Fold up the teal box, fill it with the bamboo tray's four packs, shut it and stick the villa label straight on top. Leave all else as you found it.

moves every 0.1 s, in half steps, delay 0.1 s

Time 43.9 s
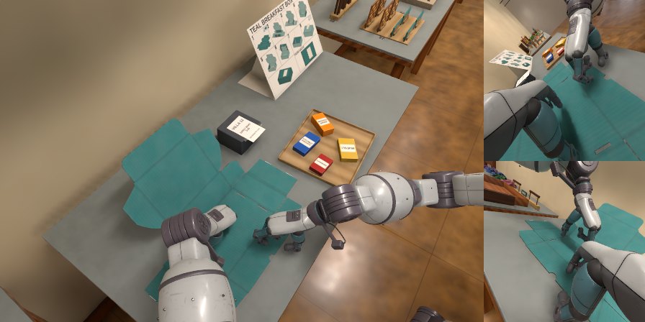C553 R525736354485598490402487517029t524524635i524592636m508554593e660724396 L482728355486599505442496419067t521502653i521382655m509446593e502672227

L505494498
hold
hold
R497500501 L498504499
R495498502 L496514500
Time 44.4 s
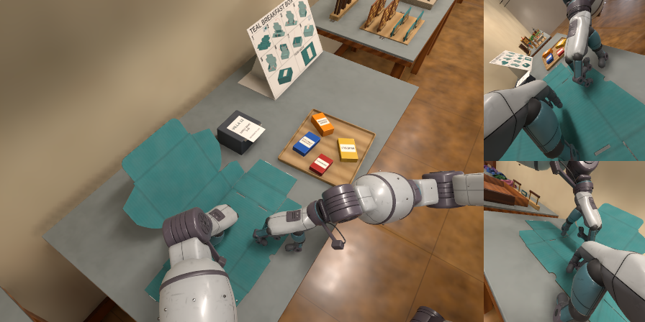C553 R525736354485598490402487517031t523522636i524594638m508554593e660724396 L483727355486599505442496419067t521502653i521382655m509446593e502672227

R491496505 L492526503
L495522502
hold
hold
R501500498
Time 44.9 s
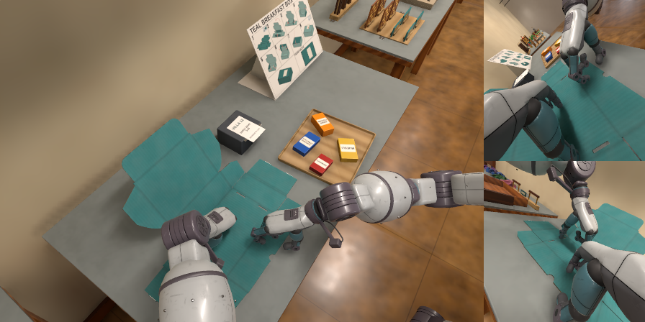C553 R524735354485598490402487517031t523522636i524594638m508554593e658724396 L482731355486599505442496419067t521502653i521382655m509446593e503673227

hold
L499504502
L499510502
L500514500
L501516498
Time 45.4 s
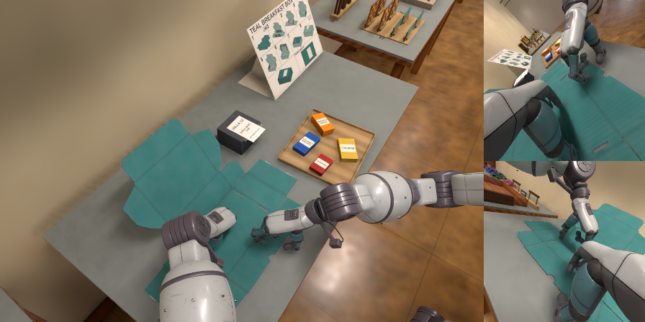C553 R524735354485598490402487517031t523522636i524594638m508554593e658724396 L482731356486599506442497419067t521502653i521382655m509446593e503673227

L500522500
L500526500
L500532500i502501500
L501536498494502504500
R497502503 L501542498492504503500i503500500
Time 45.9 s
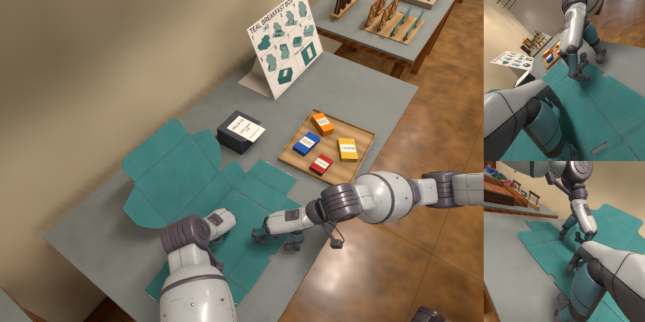C553 R525735354485598491402487517031t523522636i524594638m508554593e658724396 L483732356487599508442499419068t521503653i520382654m509446593e504674227

L502548496493504501500
L502550496i505500501
hold
Lt501498500
Li506500502
Li507500502
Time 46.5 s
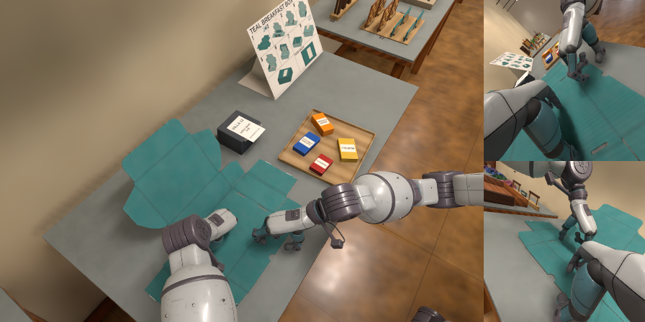C553 R525735354485598491402487517031t523522636i524594638m508554593e658724396 L483732356487599509441499419068t520503653i519383654m509446593e504675227

L501550498t502497501
R494504504 L501554498i508499501
R494508504
R495510502 Li508499501
R495512502 Li509499501
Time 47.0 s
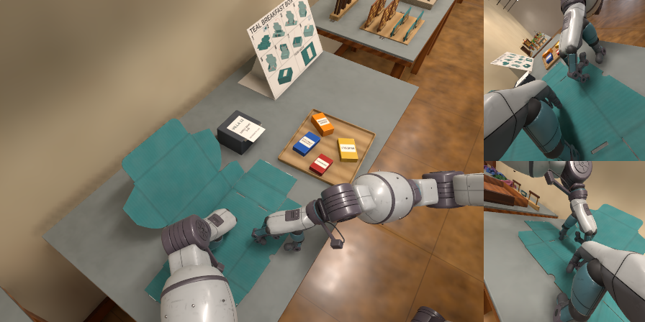C553 R525736354485598491402487517031t523522636i524594638m508554593e658724396 L483732355487599509441499419067t521503653i520383655m509446593e504675227

R494510504 L503556497
R496510505 L503556497t501497501i506498500
R494504504 Lt500494501i502502501m500500499
R494504504 Lt501491501i502506501m500500496
Lt501489501i502507501
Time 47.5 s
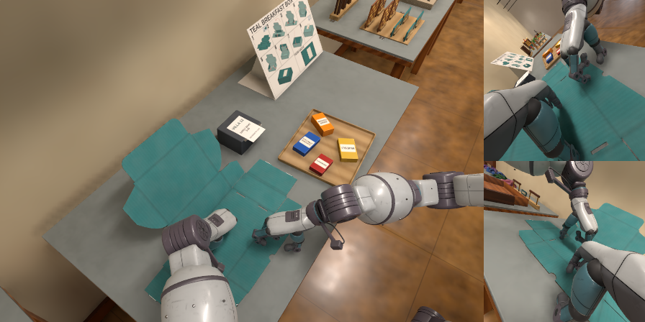C553 R525736354485598491402487517031t524523636i524594638m508554593e659724395 L483732355487599509441499419067t520502653i519383655m509446592e504675226

Lm500500496
Lm500500496
Li503508502m500500496
R491506507 Lt501492501i503505501m500500496
R486506511 Lt501494501i503504501m500500496
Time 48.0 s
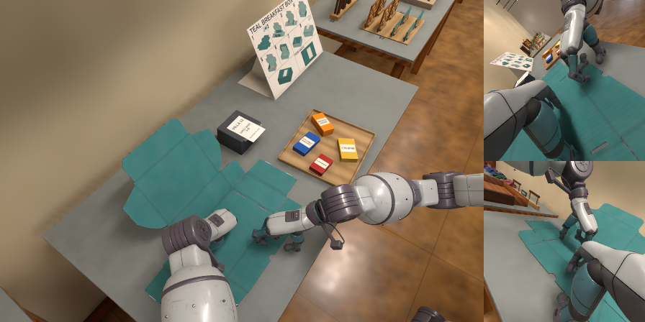C553 R525736354485598491402487517031t524522636i524594638m508554593e659724395 L483732355487599509441499419067t520502653i518383655m509446585e504675226

R481508514 Li503503501m500499497
R479508513 L501556498t501495501i503502501m500499500
R483508510 Lt501496501m500500502
Li503501501m500501504
Rt500501500
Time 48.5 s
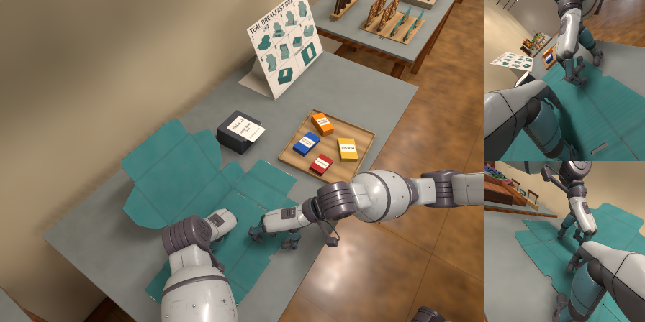C553 R522736356485598490402487517033t524521636i524594638m508554593e657723396 L483732355487599509441499419068t520503653i519383654m509445583e504675226

R491508505 L501558498t501495501i503503501
Rt499502500 Lt501491501i503506501m500499499
R491506505 Lt501489501i503508501m500500497
R486496507500500504500t498502499 Lm500500496
R482482512502500510500 Lt502491501i503506501m500500496
R480466515504504517500t498504498i500500499 Lt502493501i503504501m500499497
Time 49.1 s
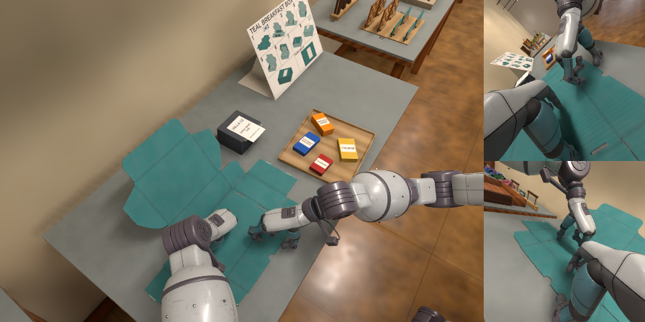C553 R522735356484598491403485517034t525519637i524594638m508554593e657723396 L483732356487599509441499419068t520503653i519383654m509446582e504675226

R476458520506508520500t498504498i501499497 Lt502494501i503503501m500499500
R472458525510518522500t497507498i500498500 Lt502495501i503502501m500500502
R467462531512526523500t497512497i501495500m500500497 L499560497t502496501m500501504
R466472533514534519500m500499496e488522458 Li503501501m500501505
R464484537513536516500t496510497i500499500m500500496e481522453 L502560496t502497501m500500505
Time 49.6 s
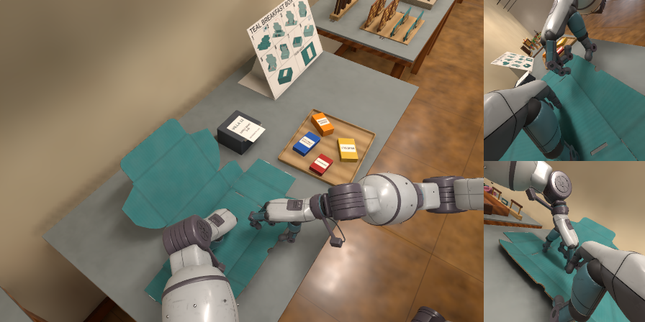C553 R518723361467594501410468528029t526522637i525590637m508554591e658726392 L483732356486599509442499419068t519503653i519383654m509446584e504675227

R470490535513536515500t499504496i500497498m500500497e481520454 L502560496491506500500i503501501m500500504
R471494542514532513500t500499498i500501499m500501504 Lm500500503
R469502547511522505500m500500505 Li503501501
R467512556508514497500t500498500 Lm500500502
R461516555 Lt501496500i503502501m500500501
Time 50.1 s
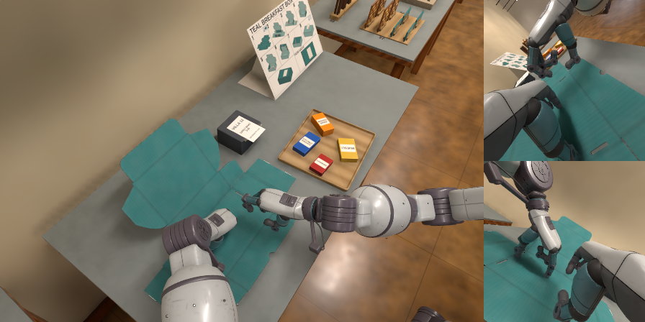C553 R512721370461590519422457545024t524527634i525589635m508554592e653730384 L483732356486599509441499419068t520503653i518383654m509446589e504675227

R459518550 L502562496t501495501i503503501m500500499
R460518542e484486517 Lt501494501m500500497
R466520533 Lt501495501
R477518523 Lt501496501i503502501
R492510509498498499500t500499500i500501500 Li503501501
